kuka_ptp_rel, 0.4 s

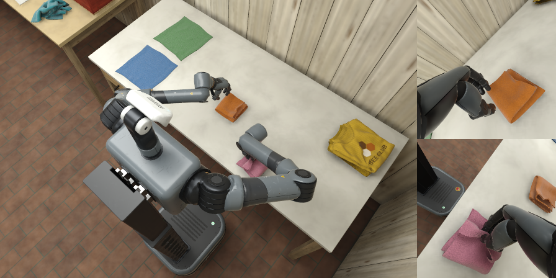R joints 61 54 -97 112 63 -55 -5, 431 -143 844, -6 -52 -85, 9 84 -53, 2, tips 18 41 122, 25 59 125, 6 59 125, -13 52 121. L joints 20 43 -42 103 21 -59 42, 587 179 902, 0 1 -100, -99 17 1, 32, tips 17 -22 124, 26 -70 125, 6 -71 124, -15 -71 121. Torso joints 763. Base. Camera -95 -410 2230, 30 32 -90, 66 -75 -4

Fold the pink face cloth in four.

R: PTP_REL {A1 -0.16, A2 -1.02, A3 -0.21, A4 -0.94, A5 -0.38, A6 -0.34, A7 0.32}
R: GRIP(0.0)
L: PTP_REL {A1 0.04, A2 -0.02, A3 -0.01, A4 -0.08, A5 0.04, A6 0.02, A7 -0.03}
L: GRIP(32.3)
